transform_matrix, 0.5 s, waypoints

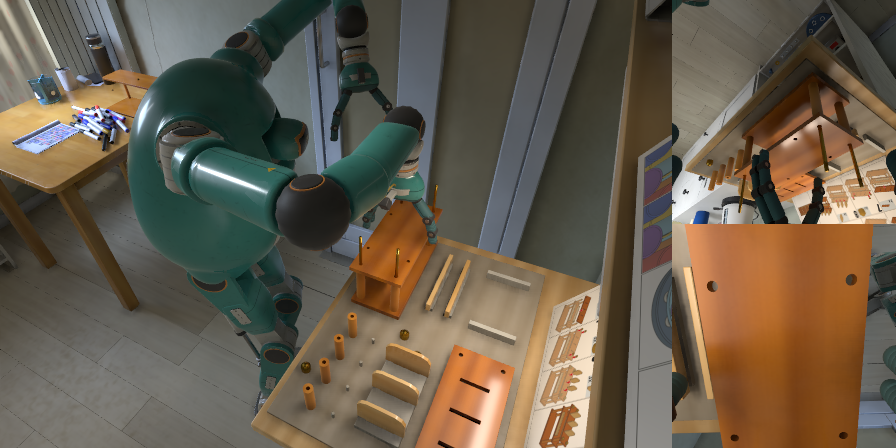R 398 -188 143, 2 0 -100, -90 43 -2, 125, tips 0 -71 146, 12 70 147, -12 70 147. L 328 34 249, 12 -48 -87, 98 20 3, 126, tips 0 75 145, 12 -74 147, -12 -74 147. Base. Camera 323 -867 753, -6 75 -66, 100 4 -5
right matrix: -0.433 -0.901 0.020 0.398 -0.901 0.433 -0.004 -0.188 -0.005 -0.019 -1.000 0.143; gripper: 0.125; thumb: 0.000 -0.071 0.146; index: 0.012 0.070 0.147; middle: -0.012 0.070 0.147
left matrix: -0.159 0.980 0.121 0.328 0.852 0.198 -0.484 0.034 -0.498 0.026 -0.867 0.249; gripper: 0.126; thumb: 0.000 0.075 0.145; index: 0.012 -0.074 0.147; middle: -0.012 -0.074 0.147
base: 0.000 0.000 0.000

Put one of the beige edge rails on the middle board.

right matrix: -0.435 -0.901 0.003 0.445 -0.901 0.435 0.003 -0.210 -0.004 -0.001 -1.000 0.158; gripper: 0.089; thumb: 0.000 -0.056 0.146; index: 0.012 0.050 0.147; middle: -0.012 0.048 0.147
left matrix: -0.157 0.980 0.120 0.328 0.853 0.196 -0.484 0.034 -0.498 0.027 -0.867 0.250
